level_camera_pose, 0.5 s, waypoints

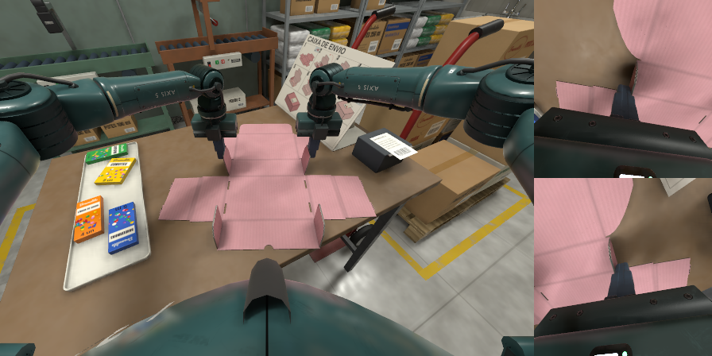R 134 382 476, 0 100 1, 100 0 2, 0. L -137 385 474, 0 100 0, 100 0 2, 0. Base. Head 0 46. Camera 450, 0 72 70, 100 0 0
R534596369500600501600500502000 L466596368500600500600500502000 B500500500 E500500

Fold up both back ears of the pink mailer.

R527597369491600501600509502000 L473597369508600500600492502000
